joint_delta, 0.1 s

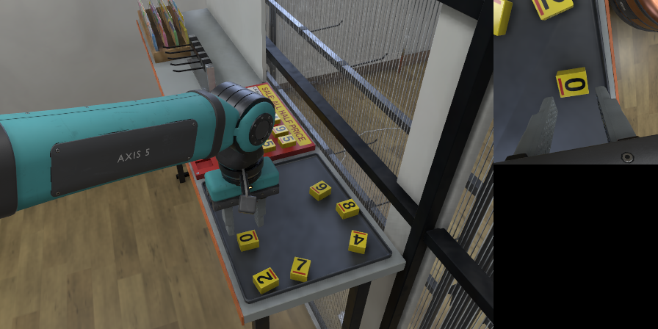R joints -47 -5 115 0 71 -63, 417 386 51, -1 0 -100, -94 -34 1, 43. Camera 449 -105 606, -3 76 -65, 100 1 -4

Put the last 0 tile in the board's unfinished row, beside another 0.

R508497507494496532500
